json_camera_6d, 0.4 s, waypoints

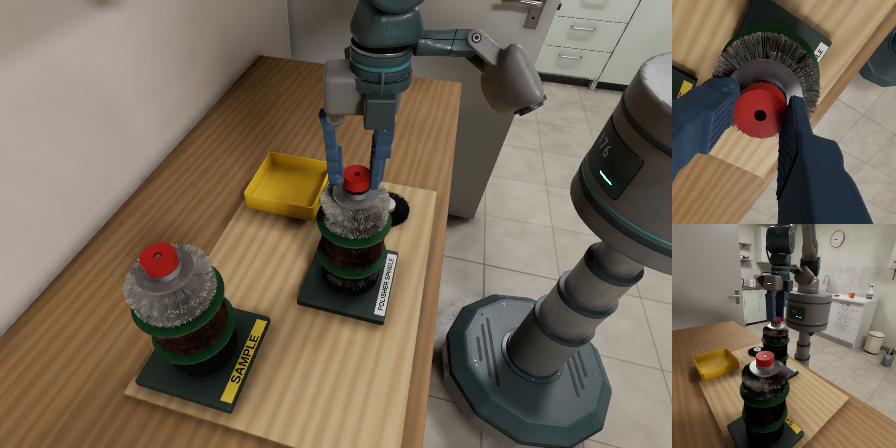R 45 -65 518, -1 68 73, 100 1 0, 34. Camera 1443, 1 -67 -74
{"arm": {"position": [0.045, -0.065, 0.518], "rotation": [0.006, -0.734, 0.679, 1.000, 0.009, 0.000], "gripper": 0.034}}

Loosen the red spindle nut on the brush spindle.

{"arm": {"position": [0.039, -0.076, 0.527], "rotation": [-0.783, -0.467, 0.411, 0.622, -0.580, 0.526], "gripper": 0.000}}
